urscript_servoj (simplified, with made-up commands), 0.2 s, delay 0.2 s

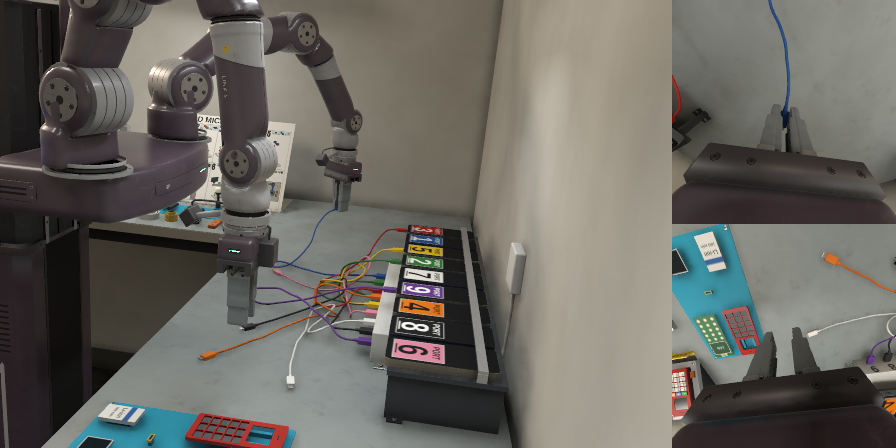R joints 13 16 42 113 -1 9 -11, 326 -251 138, 0 0 -100, 1 100 0, 25. L joints 50 52 16 76 0 34 -2, 365 551 116, 1 1 -100, -74 67 0, 12. Torso joints 755. Base. Camera 558 -1113 523, -12 96 -26, 99 14 8
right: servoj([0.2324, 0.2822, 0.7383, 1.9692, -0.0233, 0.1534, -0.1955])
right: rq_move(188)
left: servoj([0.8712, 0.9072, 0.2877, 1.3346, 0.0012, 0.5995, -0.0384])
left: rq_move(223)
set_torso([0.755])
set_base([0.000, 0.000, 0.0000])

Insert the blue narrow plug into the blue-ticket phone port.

right: servoj([0.2333, 0.2812, 0.7387, 1.9707, -0.0183, 0.1522, -0.2011])
left: servoj([0.6282, 0.8644, 0.3186, 1.3848, 0.0189, 0.5617, -0.2933])
left: rq_move(255)
